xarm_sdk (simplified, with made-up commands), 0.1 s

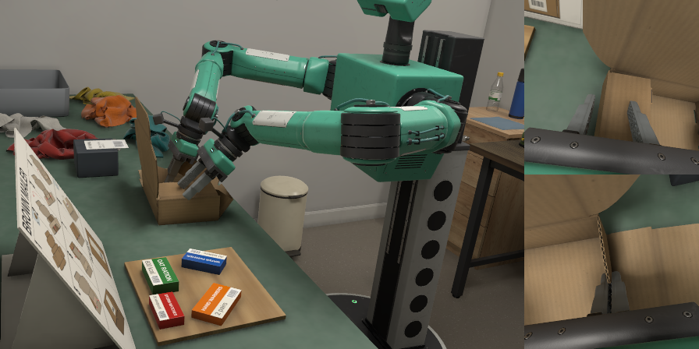R 640 -94 845, 38 1 -93, 3 -100 0, 2. L 639 120 906, 68 -5 -73, 1 -100 8, 46. Base. Camera 899 1267 1395, -34 -87 -35, -94 33 8
right.set_servo_cartesian([639.8, -94.2, 844.6, 179.9, -22.2, 1.9])
right.set_gripper_position(17)
left.set_servo_cartesian([639.0, 119.8, 906.4, 173.5, -42.4, 5.1])
left.set_gripper_position(356)
base.move(0.0, 0.0, 0.0)

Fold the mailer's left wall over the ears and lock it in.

right.set_servo_cartesian([639.4, -94.6, 842.6, 180.1, -21.9, 1.9])
right.set_gripper_position(2)
left.set_servo_cartesian([640.4, 120.0, 922.1, 177.7, -36.7, 2.8])
left.set_gripper_position(310)
